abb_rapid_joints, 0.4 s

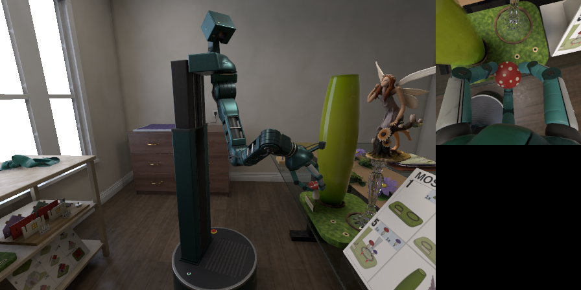R joints 51 29 95 69 -107 88, 505 -268 137, 56 4 -83, -38 -88 -29, 35, tips 0 -31 152, 25 14 152, -15 9 152. Torso joints 597. Base. Camera 415 -1021 458, -34 91 -24, 94 34 -2
MoveAbsJ [51.5,28.8,95.3,68.9,-106.5,88.2], vmax, fine, tool0;
g_MoveTo 34.9;
Set_thumb [0.0,-30.5,151.9];
Set_index [24.9,14.4,152.0];
Set_middle [-15.5,8.9,151.9];
Set_torso [597.4];
Set_base [0.0,0.0,0.0];

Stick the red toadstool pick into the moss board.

MoveAbsJ [47.2,35.2,77.8,62.1,-97.3,80.7], vmax, fine, tool0;
g_MoveTo 20.4;
Set_thumb [0.0,-18.3,147.7];
Set_index [9.9,3.4,145.5];
Set_middle [-1.0,-0.6,143.5];
